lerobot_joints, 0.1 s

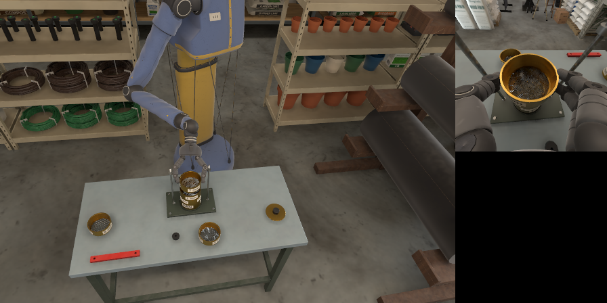R joints -5 35 -5 111 19 -61 124, 756 -579 177, 71 -45 -55, -53 -85 1, 98, tips 0 -64 176, 15 57 178, -15 55 178. Torso joints 932. Base. Camera 1545 -1018 1345, -53 44 -73, 58 81 8
{"j1.pos": -5.0, "j2.pos": 35.3, "j3.pos": -5.3, "j4.pos": 111.2, "j5.pos": 19.2, "j6.pos": -61.3, "j7.pos": 124.0, "grip.pos": 64, "thumb_x.pos": 0.0, "thumb_y.pos": -64.3, "thumb_z.pos": 176.4, "index_x.pos": 15.2, "index_y.pos": 56.6, "index_z.pos": 178.2, "middle_x.pos": -15.2, "middle_y.pos": 55.2, "middle_z.pos": 178.3, "t1.pos": 932.0, "forward.pos": 0.0, "left.pos": 0.0, "turn_left.pos": 0.0}

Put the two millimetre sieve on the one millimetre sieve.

{"j1.pos": -4.9, "j2.pos": 35.1, "j3.pos": -5.2, "j4.pos": 110.9, "j5.pos": 18.9, "j6.pos": -61.0, "j7.pos": 124.0, "grip.pos": 55, "thumb_x.pos": 0.0, "thumb_y.pos": -46.0, "thumb_z.pos": 176.1, "index_x.pos": 15.2, "index_y.pos": 40.8, "index_z.pos": 177.3, "middle_x.pos": -15.2, "middle_y.pos": 40.3, "middle_z.pos": 177.5, "t1.pos": 932.0, "forward.pos": 0.0, "left.pos": 0.0, "turn_left.pos": 0.0}
